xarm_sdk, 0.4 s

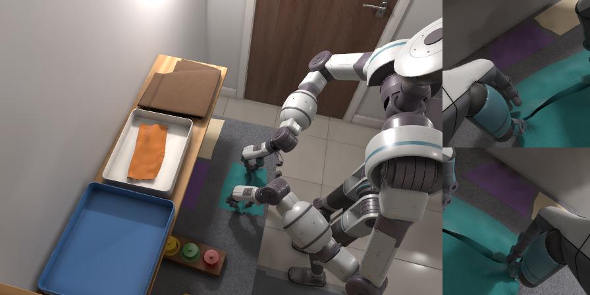R 453 -57 41, 1 4 -100, 100 -1 1, 0, tips 22 42 152, 31 58 154, 5 56 152. L 453 129 42, 1 -5 -100, -100 1 -1, 26, tips 21 -35 153, 30 -81 154, 6 -82 154. Base. Camera 420 898 1522, 10 -57 -82, -97 -23 4
right.set_servo_cartesian([453.0, -56.9, 41.3, 179.6, -2.2, 89.5])
right.set_gripper_position(0)
right.move_thumb(21.9, 42.5, 151.9)
right.move_index(31.3, 58.4, 153.6)
right.move_middle(5.5, 56.3, 152.4)
left.set_servo_cartesian([452.6, 128.7, 41.7, -179.2, -3.1, -90.4])
left.set_gripper_position(185)
left.move_thumb(21.3, -35.1, 153.1)
left.move_index(30.3, -81.1, 154.3)
left.move_middle(5.7, -81.7, 154.1)
base.move(0.0, 0.0, 0.0)

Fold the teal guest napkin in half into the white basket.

right.set_servo_cartesian([453.2, -57.3, 21.1, 179.6, -2.2, 89.5])
right.move_thumb(24.2, 67.9, 141.9)
right.move_index(28.7, 42.1, 145.8)
right.move_middle(6.8, 51.0, 149.2)
left.set_servo_cartesian([452.4, 128.7, 22.5, -179.1, -3.2, -90.4])
left.set_gripper_position(187)
left.move_thumb(21.1, -34.8, 153.0)
left.move_index(30.3, -81.1, 154.1)
left.move_middle(5.7, -81.8, 154.0)
base.move(0.0, -0.1, 0.0)
